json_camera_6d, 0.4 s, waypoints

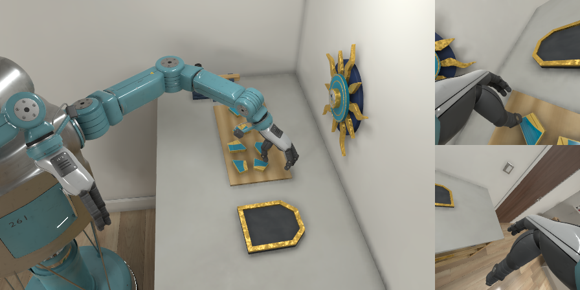R -264 123 807, 2 71 70, 71 49 -51, 96, tips 15 -12 123, 21 106 124, 4 106 125. L 187 53 1247, 2 71 70, -92 -26 29, 55, tips 15 -12 124, 24 -82 126, 6 -82 125. Camera 966, -2 -71 -70
{"right": {"position": [-0.264, 0.123, 0.807], "rotation": [0.707, -0.506, 0.494, 0.707, 0.486, -0.514], "gripper": 0.096, "thumb": [0.015, -0.012, 0.123], "index": [0.021, 0.106, 0.124], "middle": [0.004, 0.106, 0.125]}, "left": {"position": [0.187, 0.053, 1.247], "rotation": [-0.389, 0.652, -0.650, -0.921, -0.260, 0.290], "gripper": 0.055, "thumb": [0.015, -0.012, 0.124], "index": [0.024, -0.082, 0.126], "middle": [0.006, -0.082, 0.125]}}

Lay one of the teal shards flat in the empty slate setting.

{"right": {"position": [-0.264, 0.123, 0.807], "rotation": [0.706, -0.507, 0.495, 0.708, 0.485, -0.513], "gripper": 0.096, "thumb": [0.015, -0.012, 0.123], "index": [0.021, 0.106, 0.124], "middle": [0.004, 0.106, 0.125]}, "left": {"position": [0.179, 0.051, 1.249], "rotation": [-0.389, 0.652, -0.650, -0.921, -0.261, 0.290], "gripper": 0.057, "thumb": [0.015, -0.011, 0.124], "index": [0.024, -0.083, 0.126], "middle": [0.006, -0.083, 0.125]}}
